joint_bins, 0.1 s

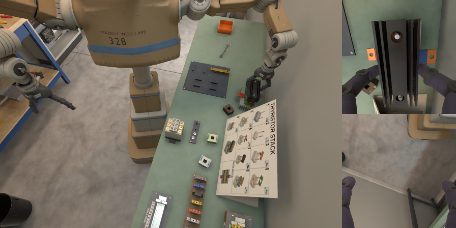R joints -32 140 24 126 -50 22 69, 314 -352 290, 0 0 -100, 0 100 0, 126, tips 0 -74 146, 0 74 147. L joints 54 98 -82 91 -62 4 -28, 184 628 128, -1 -1 -100, 39 92 -1, 52, tips 0 34 146, 0 -34 147. Torso joints 668. Base. Camera 773 87 918, -51 6 -86, 12 99 -1

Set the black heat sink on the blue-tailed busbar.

128 128 128 128 128 128 128 255 128 128 128 128 128 128 126 126 126 126 132 128 128 75 128 128 128 128 128 128 128 128 128 128
